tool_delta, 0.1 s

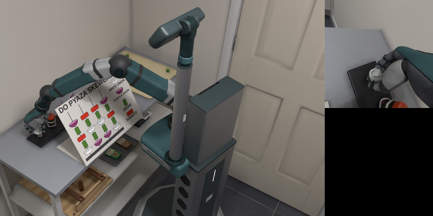R -523 1288 1268, 16 99 -1, -99 16 4, 32, tips 15 21 124, 21 68 126, 4 68 125. Base. Camera 1345, 3 66 75, 100 -5 0

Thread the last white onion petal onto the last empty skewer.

R499501506500500500485t500509499i500495499m500498500 B500500500
